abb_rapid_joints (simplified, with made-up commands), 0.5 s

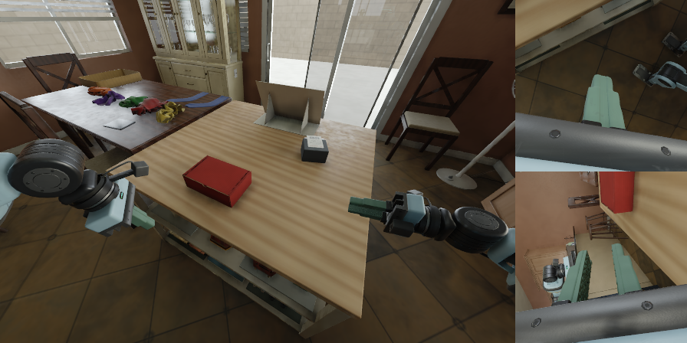R joints 42 76 -30 116 152 -30 -6, 476 -250 195, 44 87 -20, 5 -24 -97, 26. L joints 131 70 -103 126 94 -71 -11, 431 268 185, 12 -23 -96, -92 -39 -2, 0. Torso joints 389. Base. Head 0 42. Camera 205 0 558, 74 0 -67, 0 -100 0
T_ROB_R: MoveAbsJ [41.5,75.9,-30.3,115.9,151.7,-30.2,-5.6], v10, fine, tool0;
T_ROB_R: g_MoveTo 25.8;
T_ROB_L: MoveAbsJ [130.6,69.7,-102.9,126.3,94.3,-71.2,-11.3], v10, fine, tool0;
T_ROB_L: g_MoveTo 0.0;
Set_torso [388.7];
Set_base [0.0,0.0,0.0];
Set_head [0.1,42.0];

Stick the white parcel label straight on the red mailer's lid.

T_ROB_R: MoveAbsJ [41.6,75.9,-30.3,115.9,151.7,-30.2,-5.6], v100, fine, tool0;
T_ROB_L: MoveAbsJ [130.6,69.7,-102.9,126.2,94.4,-71.2,-11.3], v150, fine, tool0;
Set_base [-26.5,-86.8,5.3];
Set_head [0.0,42.0];
